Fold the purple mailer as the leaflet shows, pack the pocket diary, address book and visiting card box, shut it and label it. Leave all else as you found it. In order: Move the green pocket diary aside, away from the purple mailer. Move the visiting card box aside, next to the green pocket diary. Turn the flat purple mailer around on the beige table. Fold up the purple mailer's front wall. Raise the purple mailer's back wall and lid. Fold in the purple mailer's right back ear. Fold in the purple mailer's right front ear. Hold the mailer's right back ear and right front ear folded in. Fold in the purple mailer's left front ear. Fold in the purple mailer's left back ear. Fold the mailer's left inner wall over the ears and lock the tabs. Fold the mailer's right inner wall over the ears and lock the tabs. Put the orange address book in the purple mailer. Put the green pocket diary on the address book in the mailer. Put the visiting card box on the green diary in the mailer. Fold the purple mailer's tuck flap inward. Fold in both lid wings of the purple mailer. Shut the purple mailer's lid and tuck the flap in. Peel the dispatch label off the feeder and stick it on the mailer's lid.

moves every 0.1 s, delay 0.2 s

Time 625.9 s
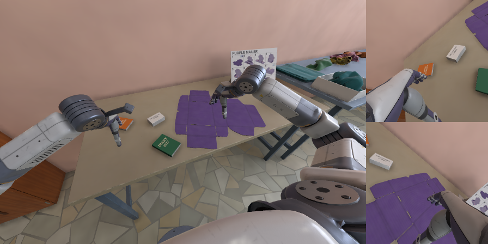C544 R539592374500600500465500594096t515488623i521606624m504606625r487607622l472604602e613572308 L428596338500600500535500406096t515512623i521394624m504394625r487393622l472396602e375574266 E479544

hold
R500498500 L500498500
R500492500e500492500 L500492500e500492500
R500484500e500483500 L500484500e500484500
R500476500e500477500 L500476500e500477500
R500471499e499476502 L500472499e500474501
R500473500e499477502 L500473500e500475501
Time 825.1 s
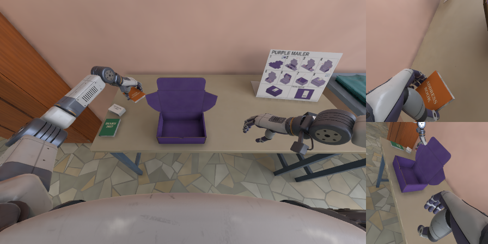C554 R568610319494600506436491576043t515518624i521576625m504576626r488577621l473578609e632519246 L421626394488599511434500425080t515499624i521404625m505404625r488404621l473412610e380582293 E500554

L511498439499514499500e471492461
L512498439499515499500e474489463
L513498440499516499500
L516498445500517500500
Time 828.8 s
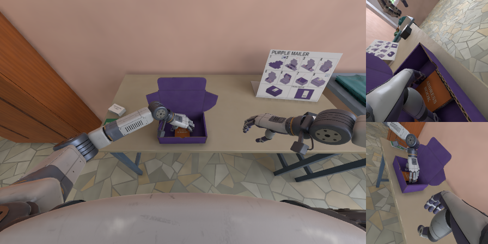C554 R568610319494600506436491576043t515518624i521576625m504576626r488577621l473578609e632519246 L494650349501599516400501500096t515513623i521394624m504395626r488394622l473399604e403601298 E500554

Lm500498500
hold
hold
hold
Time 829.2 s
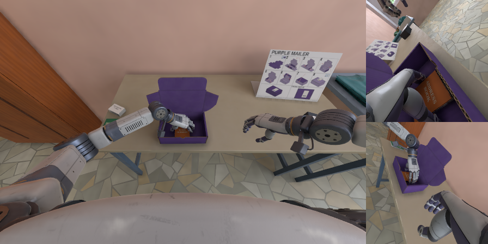C554 R568610319494600506436491576043t515518624i521576625m504576626r488577621l473578609e632519246 L494650349501599516400501500096t515513622i521397625m504392625r488393622l473397603e403601298 E500554

Li501496499
Lm499500501
hold
Li500497499m500501501
L500501500m500502500
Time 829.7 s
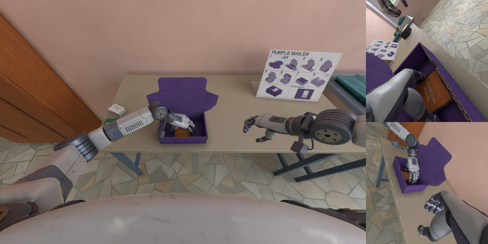C554 R568610319494600506436491576043t515518624i521576625m504576626r488577621l473578609e632519246 L494650349501599516400501500096t515513622i521394624m504392625r488393622l473397603e403601298 E500554

Li500499500
Li500501501m500503500
hold
Lm501503500
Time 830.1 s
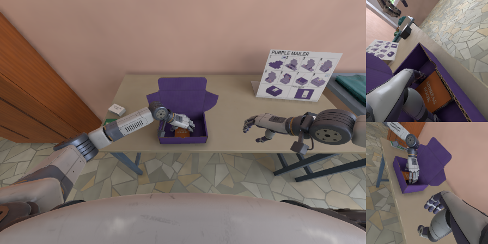C554 R568610319494600506436491576043t515518624i521576625m504576626r488577621l473578609e632519246 L494650349501599516400501500096t515513622i521393624m503392625r488393622l473397603e403601298 E500554

hold
Lt500499501
hold
hold
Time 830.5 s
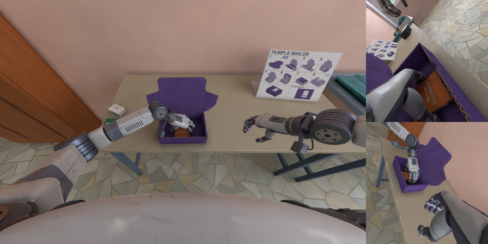C554 R568610319494600506436491576043t515518624i521576625m504576626r488577621l473578609e632519246 L494650349500599516400500500096t515513623i521395625m504394625r488393622l473397603e403601298 E500554

Lm501501501
hold
Li500498499
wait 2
Li500497499
Li500496499
Lm500499500
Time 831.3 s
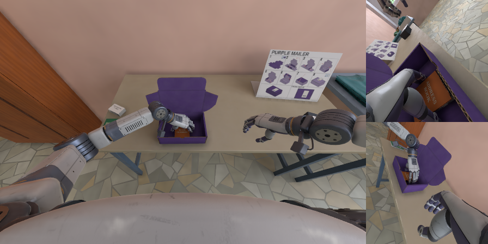C554 R568610319494600506436491576043t515518624i521576625m504576626r488577621l473578609e632519246 L494650349501599516400501500096t515512623i521396625m504395626r488393622l473397603e403601298 E500554

hold
Li500501500
hold
hold
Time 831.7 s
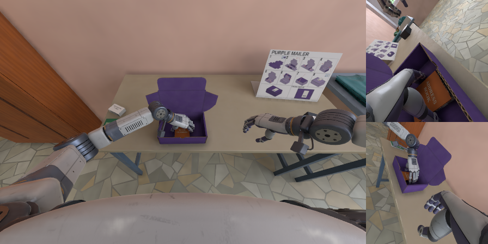C554 R568610319494600506436491576043t515518624i521576625m504576626r488577621l473578609e632519246 L494650349501599516400500500096t515512623i521393624m504393625r488393622l473397603e403601298 E500554

L500489500
L500475500m500501500
L500460501
L498455499
